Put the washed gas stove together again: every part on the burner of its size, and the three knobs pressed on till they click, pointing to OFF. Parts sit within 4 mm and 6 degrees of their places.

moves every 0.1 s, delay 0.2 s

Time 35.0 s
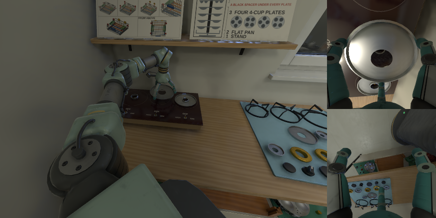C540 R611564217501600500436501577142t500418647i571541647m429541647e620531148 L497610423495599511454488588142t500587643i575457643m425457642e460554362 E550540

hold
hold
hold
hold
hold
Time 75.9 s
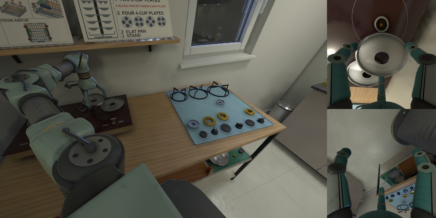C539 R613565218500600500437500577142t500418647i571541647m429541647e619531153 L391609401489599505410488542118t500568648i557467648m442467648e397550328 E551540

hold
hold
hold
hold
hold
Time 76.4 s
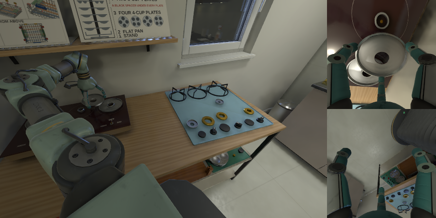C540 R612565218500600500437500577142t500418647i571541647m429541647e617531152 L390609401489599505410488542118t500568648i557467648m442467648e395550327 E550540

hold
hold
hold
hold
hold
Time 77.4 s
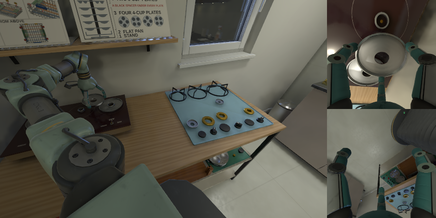C540 R612565218500600500437500577142t500418647i571541647m429541647e617531152 L390609401488599505410487542118t500568648i557467648m442467648e395550327 E550540

L493501494
L486503489
L478503484
L471505480501500500500
L467506477
L467508477
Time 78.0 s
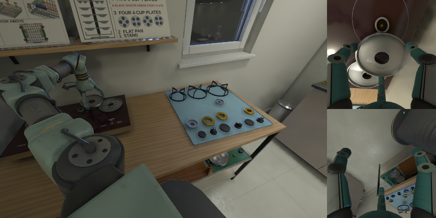C540 R612565218500600500437500577142t500418647i571541647m429541647e617531152 L387610399489599505410488542118t500568648i557467648m442467648e393550325 E550540

L469510478
L475510482
L481508486e494506491
L489506492e497506494
L495505495e498508497
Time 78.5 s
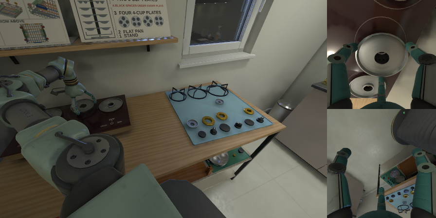C540 R612565218500600500437500577142t500418647i571541647m429541647e617531152 L375613391489599506410487542118t500568648i557467648m442467648e389550318 E550540

L498504497e499506499
L500504498e500503501
L499504499
L497503500
L496501501
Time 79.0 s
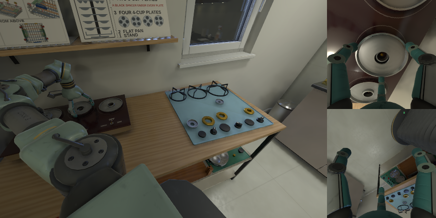C540 R612565218500600500437500577142t500418647i571541647m429541647e617531152 L372616389489599506410487542118t500568648i557467648m442467648e388552316 E550540

L495501501500500499500
L496502500499500496500
L497504500497500493500
L498505499496500491500
L499506499496500490500
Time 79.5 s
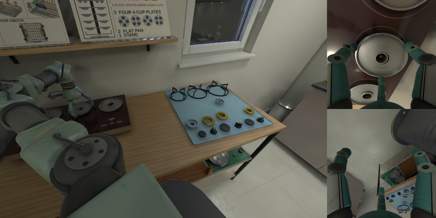C540 R612565218500600500437500577142t500418647i571541647m429541647e617531153 L372617390490599505410488542118t500567649i557466648m442466648e388553318 E550540

L500504499497500493500
hold
hold
hold
hold
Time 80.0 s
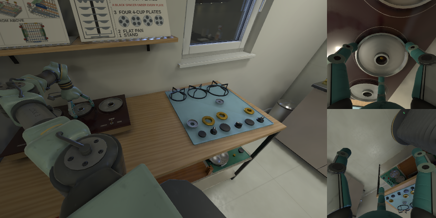C540 R612565218500600500437500577142t500418647i571541647m429541647e617531152 L371619390500600500410500543118t500567648i557467648m442466648e391554322 E550540

Lt500484501i474512500m527513500
Lt500495501i491504501m509504501
Lt500501500i501500500m499500500
Lt500502500i502499500m498499500
Lt500503500i503498501m497498501
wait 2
Lm502501500
L499499499t500504500i503498500m500500499
L499495499t500504499i505497499m498499499
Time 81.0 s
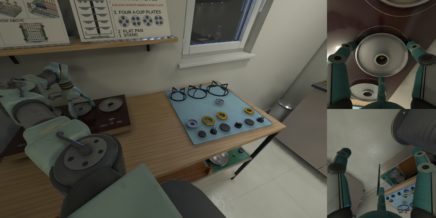C540 R612565218500600500437500577142t500418647i571541647m429541647e617531153 L372619390500600500410500543127t500572648i561465649m438464649e391554323 E550540

L500490499i506496498m496498499
L506481498i505497498m496498499
L515474497i501500499
L533474495500501500500t500500499
L552478493500502499500t500495499i497502500m501501499e492491487
L569486492500504499500t500488499i491505499m509505499e493496489
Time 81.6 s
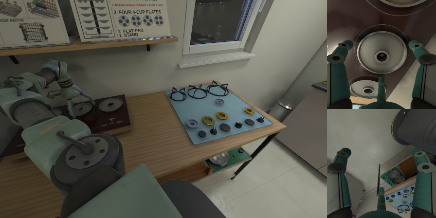C540 R612565218500600500437500577142t500418647i571541647m429541647e617531152 L373615390500600500410500543136t500576647i567461647m435462648e391552322 E550540

L578492491500505499500i491505500e495501492
L582495491500507500500t500492500i491505500m509505500e499503499
L583496490500509500500t500495500i490506500m510506500e503503506
L584494490500511500500t500496500i490506500m510506500e507502512
L584493490500512499500t500495500i490506500m510506500e511504519
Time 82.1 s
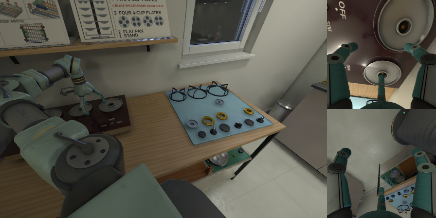C540 R612565218500600500437500577142t500418647i571541647m429541647e617531152 L396611388500600500412500547114t500564646i557467647m444467647e388550318 E550540

L586493490500513499500t500494500i496502500m504502500
L587494490500514499500t500492500i496502500m504502500
L590496489500515500500t500492500i497502500m503502500
L591500489500516500500t500501501i495503500m506503500
L592503489500517500500t500493500i484509498m516510498
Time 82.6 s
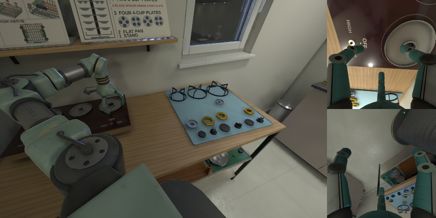C540 R612565218500600500437500577142t500418647i571541647m429541647e617531152 L428609385500600500420500560092t500556647i546473647m454473647e392551324 E550540

L592507489499517500500t500498500i499500500m500501500
L591509489499517500500t500489499i490506499m509505499
L591511489500517499500t500501500i507496501m492495501
L591512490500517499500t500501500
L591513489500517499500t500504500i507496500
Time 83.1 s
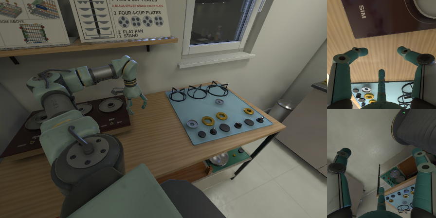C540 R612565218500600500437500577142t500418647i571541647m429541647e617531152 L462611381499600500434500575074t500548647i538478646m463479646e405554340 E550540

L591514489500516500500
L591515490500516500500e576513537
L591515490500515500500
L590514490500514499500
L586513490500513499500
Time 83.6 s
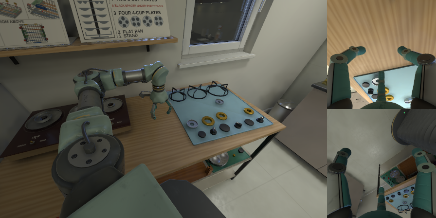C540 R612565218500600500437500577142t500418647i571541647m429541647e616531152 L496616377499600500452500588083t500550647i543475647m457475647e429559356 E550540

L580512490501511499500
L570511491501510500500
L560510492501508500500
L546507494500506500500
L534505496500504499500
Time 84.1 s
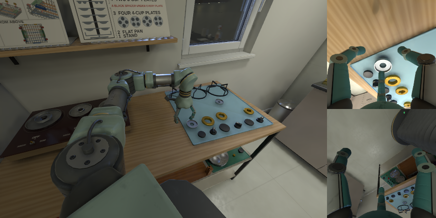C540 R612565217500600500437500577142t500418647i571541647m429541647e616531152 L528622374500600499467500594083t500550647i543475646m457475647e458563363 E550540

L521502497
L512501498
hold
hold
hold
